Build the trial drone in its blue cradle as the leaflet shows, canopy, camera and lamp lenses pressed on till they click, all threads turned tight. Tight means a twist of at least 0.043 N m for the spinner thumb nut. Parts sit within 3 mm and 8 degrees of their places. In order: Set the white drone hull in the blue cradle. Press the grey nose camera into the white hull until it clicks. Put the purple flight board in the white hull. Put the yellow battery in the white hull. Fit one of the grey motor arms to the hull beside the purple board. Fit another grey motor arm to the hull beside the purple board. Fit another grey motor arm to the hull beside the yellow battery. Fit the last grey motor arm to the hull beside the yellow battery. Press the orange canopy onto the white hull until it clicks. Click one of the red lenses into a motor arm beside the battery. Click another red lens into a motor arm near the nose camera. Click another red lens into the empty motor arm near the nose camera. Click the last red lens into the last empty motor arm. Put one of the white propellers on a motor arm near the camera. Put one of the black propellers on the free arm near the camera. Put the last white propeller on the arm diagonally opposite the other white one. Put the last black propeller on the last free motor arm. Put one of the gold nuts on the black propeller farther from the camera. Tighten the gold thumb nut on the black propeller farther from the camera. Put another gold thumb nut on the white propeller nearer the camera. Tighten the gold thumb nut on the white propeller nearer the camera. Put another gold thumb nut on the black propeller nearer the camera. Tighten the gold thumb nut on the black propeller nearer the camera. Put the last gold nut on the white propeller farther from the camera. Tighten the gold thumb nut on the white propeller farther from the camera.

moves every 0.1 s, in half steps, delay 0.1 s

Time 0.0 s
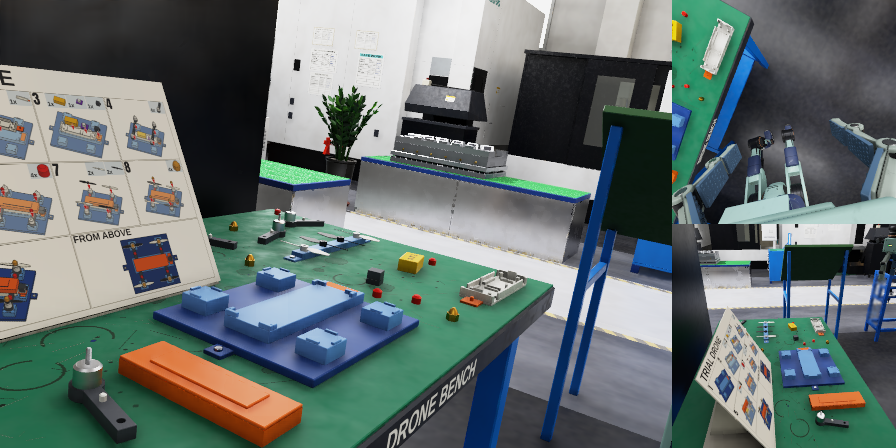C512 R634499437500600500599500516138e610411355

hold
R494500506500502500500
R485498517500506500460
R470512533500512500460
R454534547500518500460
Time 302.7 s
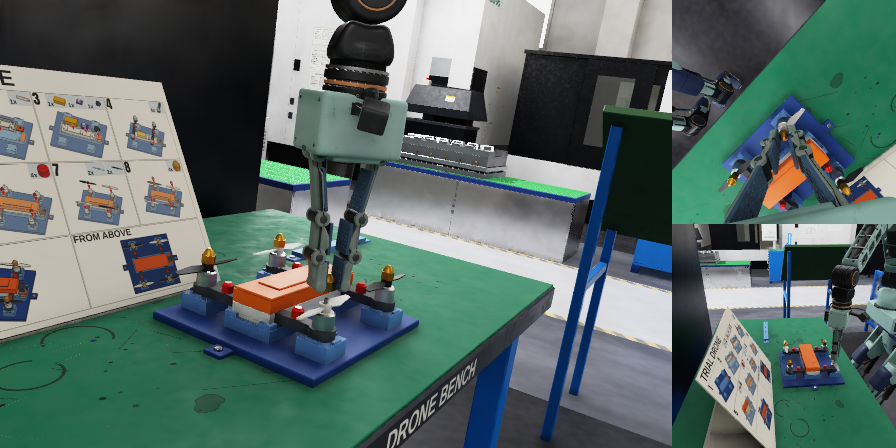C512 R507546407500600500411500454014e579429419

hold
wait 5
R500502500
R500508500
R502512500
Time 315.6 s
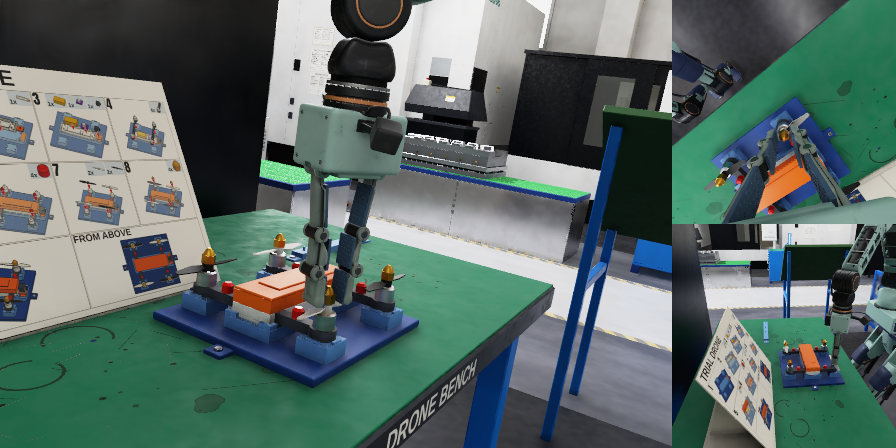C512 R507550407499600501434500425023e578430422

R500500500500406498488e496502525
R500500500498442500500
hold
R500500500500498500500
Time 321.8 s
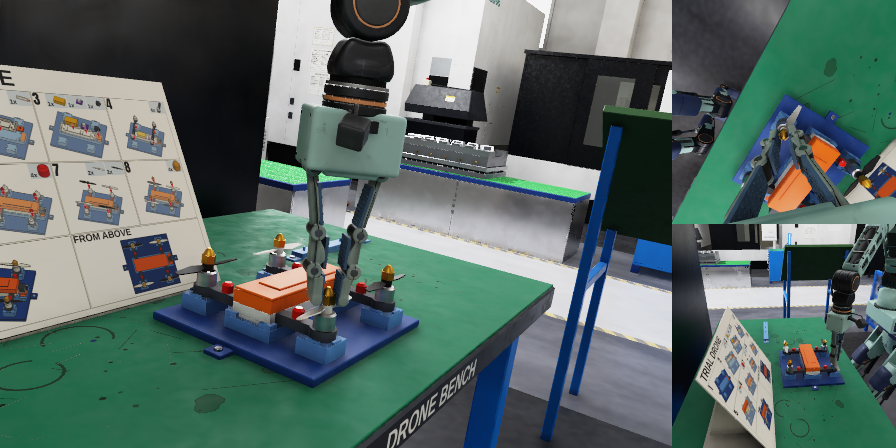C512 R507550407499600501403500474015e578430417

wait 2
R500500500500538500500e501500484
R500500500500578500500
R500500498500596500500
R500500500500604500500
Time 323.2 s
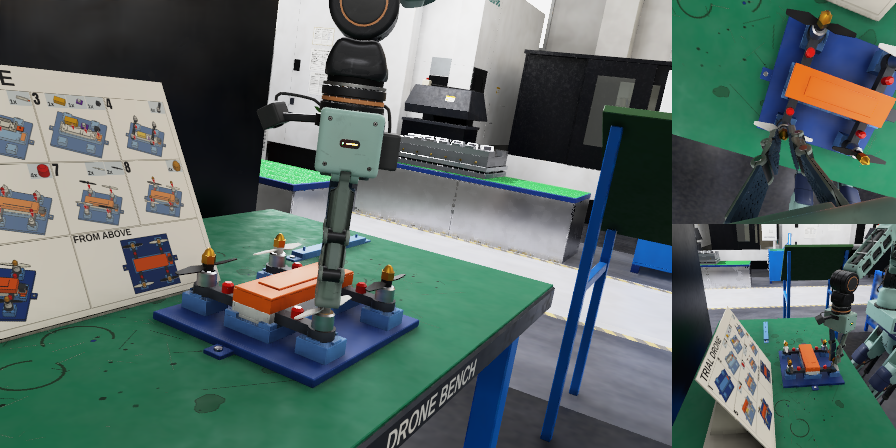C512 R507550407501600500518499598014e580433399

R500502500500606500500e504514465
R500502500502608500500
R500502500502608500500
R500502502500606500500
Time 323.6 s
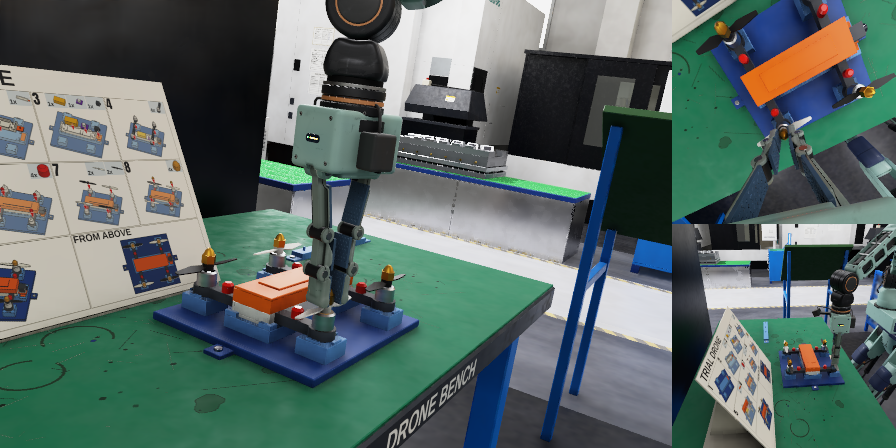C512 R507550407500600500585500553014e581436392

R500502502500604500500
R500502500502602500500e505520461
R500502500502588500500
R500502500502572500500
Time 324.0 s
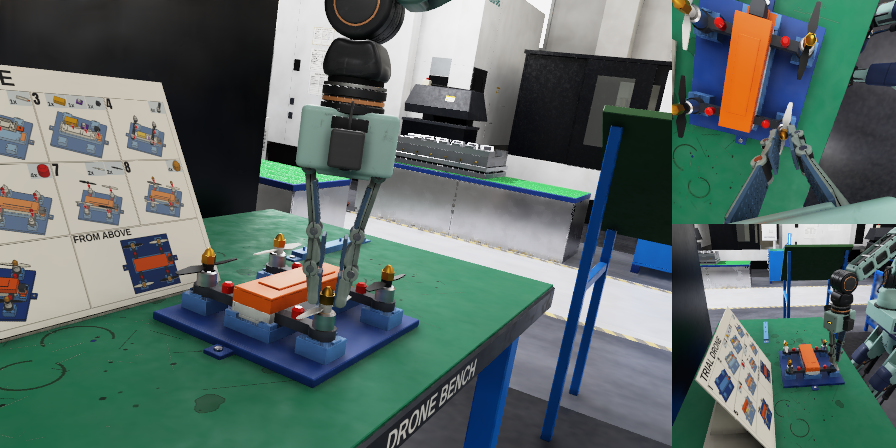C512 R507550407500600500598500478014e582440385

R500502500500550500500
R500502500500530500500
R500502502502514500500
hold
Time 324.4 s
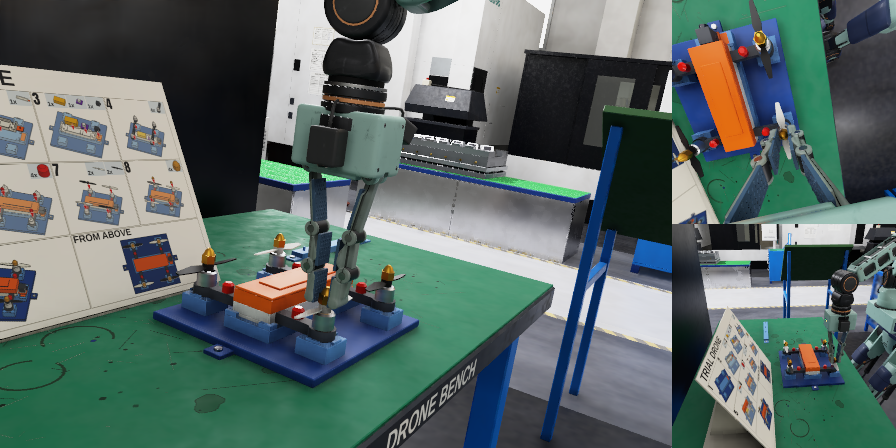C512 R507550407500600500585500447014e582441383

hold
R502502502500500500510
R502502500500500500507
R500500500
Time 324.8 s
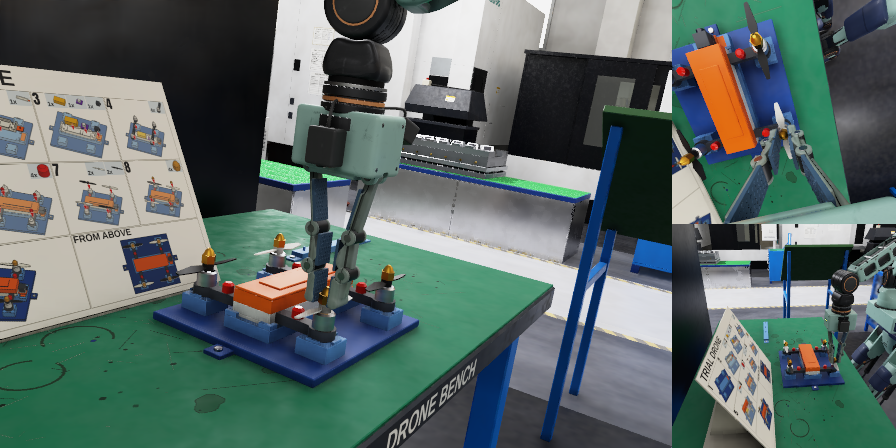C512 R507550407500600500584500446019e582441383

hold
R500496500
R500482500
R500464500500498500500
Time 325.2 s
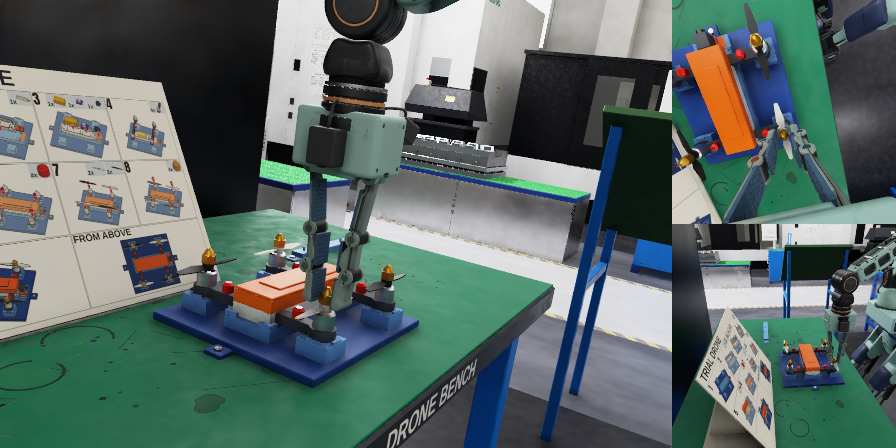C512 R507549407500600500584500446022e583440383

R501460504500490500500
R501464508500480500528
R504468513500464500500
R507470517500450500500e510478523
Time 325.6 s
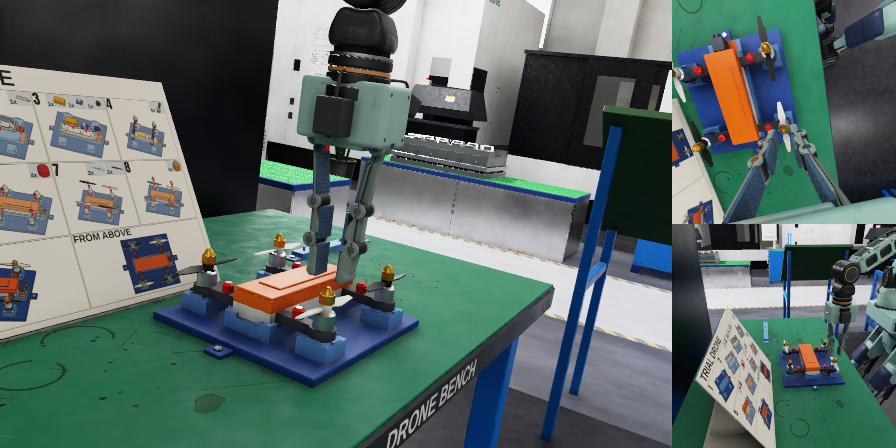C512 R507541408499600500590501457026e586436387

R508472523500438498500e509478527
R508472525500432498500e508476533
R508472525500430500500e510472535
R510472525500430500500e512474534
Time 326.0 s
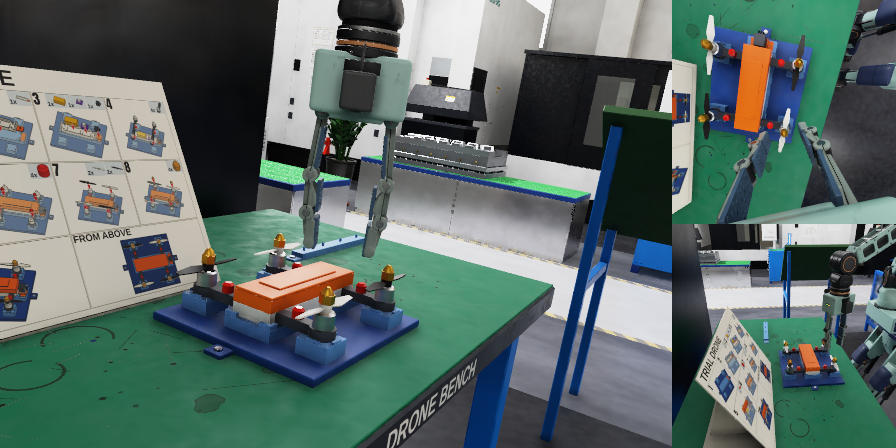C512 R509535413500600500600500503050e588430393

R510472525500432500500e512476534
R508472523500436498500e510480533
R508474521500444498500e509482527
R505480515500456500500
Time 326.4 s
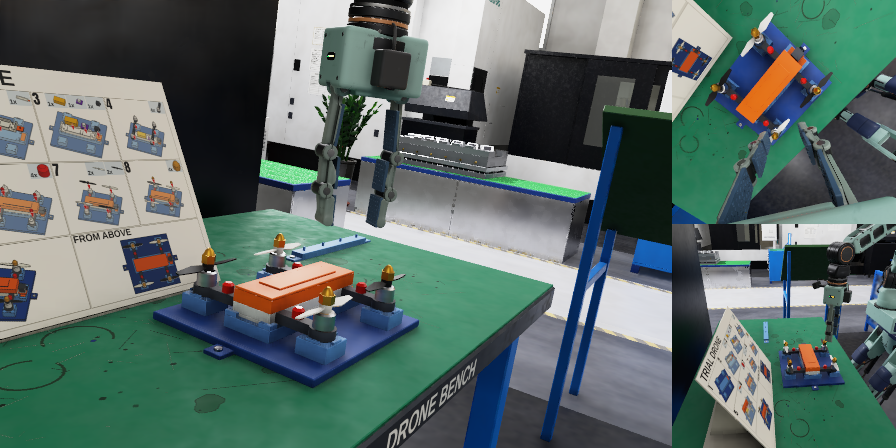C512 R511528418500600500586500551050e590425400

R504484510500472500500
R503486506500484500500
R500492502
hold
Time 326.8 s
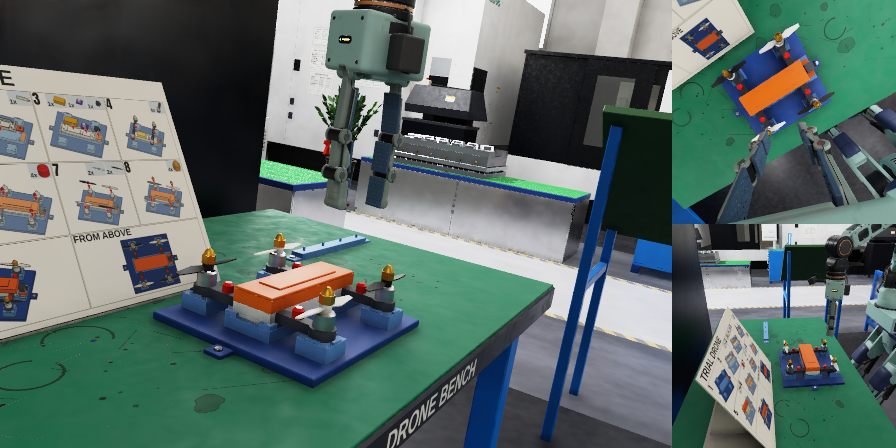C512 R512525420500600500574500567050e592423403

hold
hold
hold
hold
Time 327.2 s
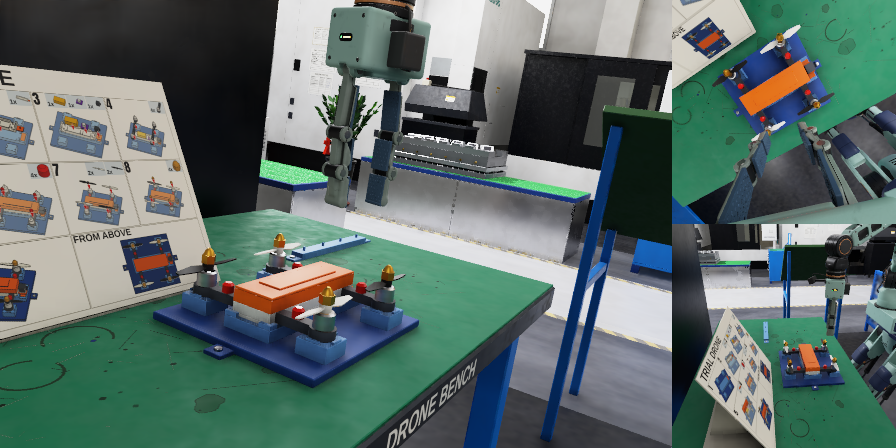C512 R512525420500600500574500567050e592423403

hold
hold
hold
hold
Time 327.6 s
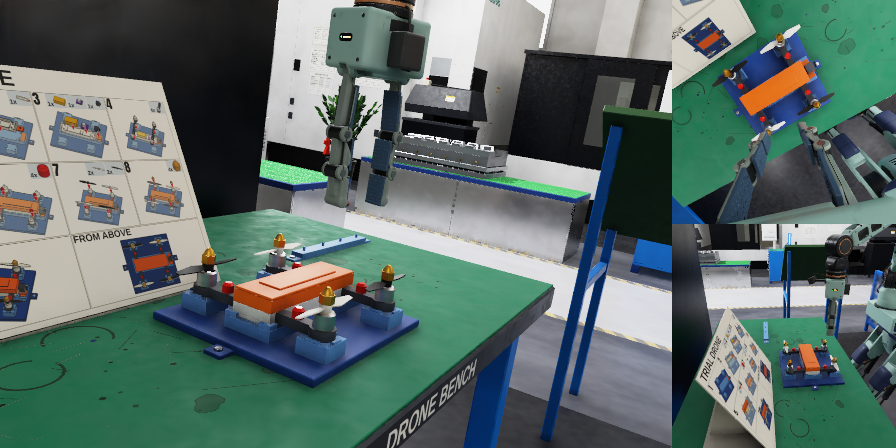C512 R512525420500600500574500567050e592423403

done
